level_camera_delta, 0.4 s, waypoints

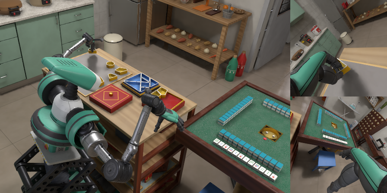R 164 935 1051, 0 100 1, 96 0 27, 96, tips 15 -12 123, 21 106 124, 4 106 125, -13 107 122, -28 104 102. L -357 1117 2150, -1 98 18, 5 18 -98, 0, tips 15 -40 124, 23 -54 125, 7 -52 125, -10 -40 61, -21 -39 55. Base. Camera 1194, 4 58 81, 100 -6 0

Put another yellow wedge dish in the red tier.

R500500501 L564483429501514500500t501486495i499506497m499507496r500499497l500499498 B500500500
